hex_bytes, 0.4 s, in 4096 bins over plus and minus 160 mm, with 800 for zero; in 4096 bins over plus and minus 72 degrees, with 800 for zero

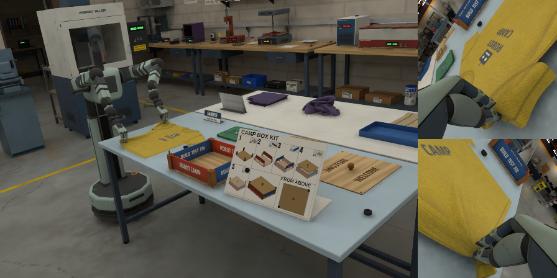R -614 778 2252, 0 100 0, 65 0 -76, 0, tips 12 31 106, 19 42 105, 3 41 105, -11 38 102. L -398 764 2538, 0 100 1, -65 -1 76, 0, tips 12 -32 106, 17 -43 106, 4 -43 106, -10 -38 103. Base. Camera 1613, -3 34 94, 99 10 0

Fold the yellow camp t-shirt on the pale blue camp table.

8046EE6E280380080FFFF8008008008008008008008008008008008008048415EB800800800FFF800800800800800800800800800800800800800800800
